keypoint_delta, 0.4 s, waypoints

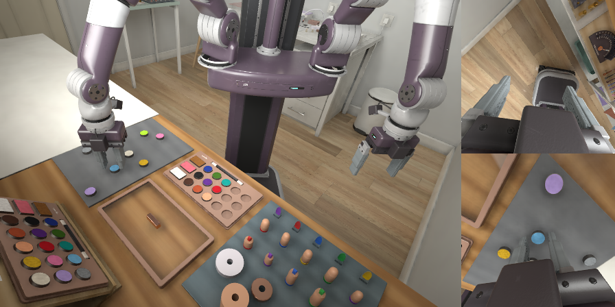R -282 490 503, 0 100 1, -100 0 -8, 35. L 415 440 481, 0 100 0, -100 0 -2, 94. Base. Camera 1265, 5 65 76, 100 -8 0

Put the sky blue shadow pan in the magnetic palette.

R501510501499500499499500500 L500500500
